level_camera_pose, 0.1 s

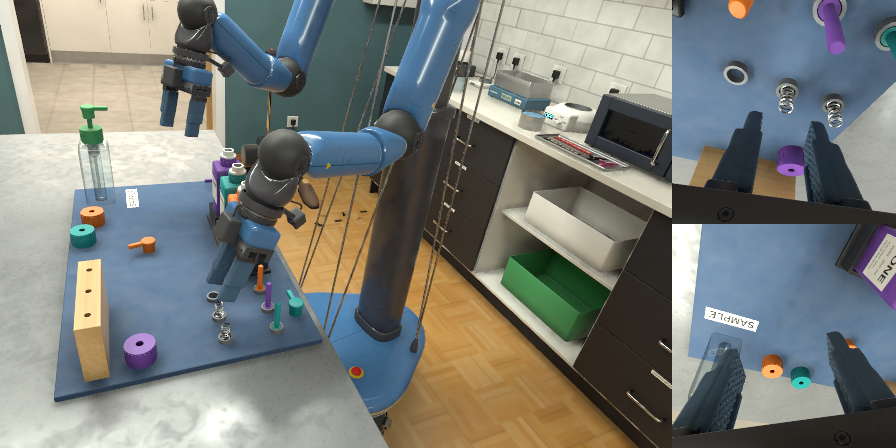R -288 338 932, -15 97 -20, 81 0 -58, 68. L -124 456 571, -35 91 -23, 55 0 -84, 36. Base. Camera 532, 6 50 87, 99 -12 0
R428585483485597480581500442068 L469614393465591477555500416036 B500500500

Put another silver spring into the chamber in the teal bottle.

L469616392
